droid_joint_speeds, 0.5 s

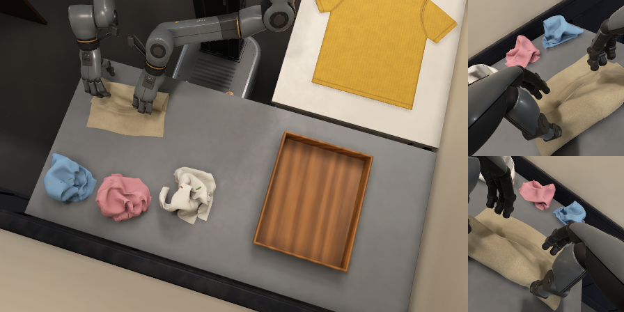R joints -17 25 -23 111 8 -43 23, 455 -202 70, 7 15 -99, 99 11 8, 62, tips 17 7 123, 27 86 125, 6 86 124, -16 86 121. L joints 18 19 -67 93 -11 -61 82, 463 -67 74, 0 -20 -98, -100 2 0, 62, tips 16 -8 124, 27 -86 125, 6 -86 125, -16 -86 121. Torso joints 819. Base. Camera 783 347 1165, -19 -6 -98, -30 95 0

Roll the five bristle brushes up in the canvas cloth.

[0.00, 0.00, 0.00, 0.00, 0.00, 0.00, 0.00, 0.34, 0.000, 0.000, 0.000, 0.000, 0.000, 0.000, 0.000, 0.000, 0.000, 0.000, 0.000, 0.000, 0.07, -0.08, 0.02, -0.10, 0.02, -0.14, 0.01, 0.44, 0.002, -0.006, 0.000, 0.001, 0.009, 0.000, 0.000, 0.010, 0.000, -0.001, 0.010, 0.000, 0.000, 0.000, 0.000, 0.000]
